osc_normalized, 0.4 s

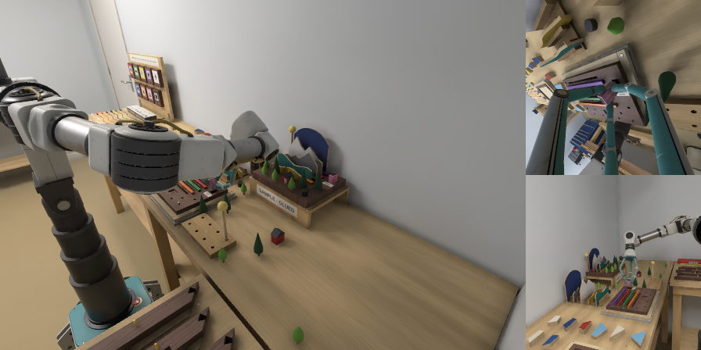R 424 -264 76, -13 57 -81, -82 -52 -23, 26, tips 0 -24 201, 12 -5 199, -21 3 204. Base. Camera 31 -996 554, 56 67 -48, 76 -65 -2

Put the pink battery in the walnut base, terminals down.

[-0.003, 0.003, -0.041, -0.013, -0.032, 0.006, 0.88, 0.000, 0.000, 0.000, 0.000, 0.000, 0.000, 0.000, 0.000, 0.000, 0.000, 0.000, 0.000]
